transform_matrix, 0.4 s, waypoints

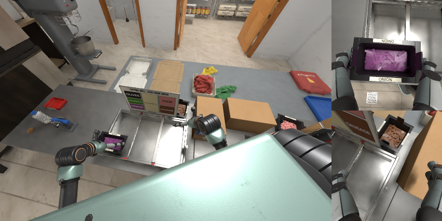R 388 -258 1077, 55 0 -84, 0 -100 0, 126, tips 0 -92 135, 12 91 136, -12 91 135. L 420 224 1052, 46 -25 -85, -48 -88 0, 126, tips 0 83 141, 12 -81 142, -12 -83 141. Base. Camera 119 -22 1690, 53 -17 -83, -31 -95 0
right matrix: 0.838 0.000 0.545 0.388 -0.002 -1.000 0.003 -0.258 0.545 -0.004 -0.838 1.077; gripper: 0.126; thumb: 0.000 -0.092 0.135; index: 0.012 0.091 0.136; middle: -0.012 0.091 0.135
left matrix: 0.749 -0.477 0.461 0.420 -0.407 -0.879 -0.248 0.224 0.523 -0.002 -0.852 1.052; gripper: 0.126; thumb: 0.000 0.083 0.141; index: 0.012 -0.081 0.142; middle: -0.012 -0.083 0.141
base: 0.000 0.000 0.000

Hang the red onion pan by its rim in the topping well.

left matrix: 0.749 -0.477 0.461 0.420 -0.407 -0.879 -0.248 0.224 0.523 -0.002 -0.852 1.041; thumb: 0.000 0.057 0.150; index: 0.012 -0.058 0.150; middle: -0.012 -0.062 0.149
